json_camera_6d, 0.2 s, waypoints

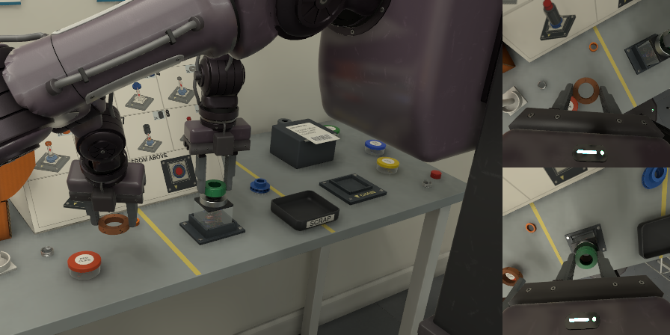R -68 31 1102, -8 90 42, 93 -9 36, 41. L -230 84 997, -7 64 76, 100 5 5, 51. Base. Camera 594, 7 -90 -42
{"right": {"position": [-0.068, 0.031, 1.102], "rotation": [-0.358, -0.421, 0.833, 0.930, -0.088, 0.356], "gripper": 0.041}, "left": {"position": [-0.230, 0.084, 0.997], "rotation": [0.006, -0.764, 0.645, 0.997, 0.053, 0.053], "gripper": 0.051}, "base": [0.000, 0.000, 0.000]}

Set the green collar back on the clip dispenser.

{"right": {"position": [-0.068, 0.033, 1.102], "rotation": [0.115, -0.414, 0.903, 0.991, 0.116, -0.073], "gripper": 0.026}, "left": {"position": [-0.229, 0.084, 0.997], "rotation": [0.006, -0.764, 0.645, 0.997, 0.053, 0.053], "gripper": 0.043}, "base": [0.000, 0.000, 0.000]}
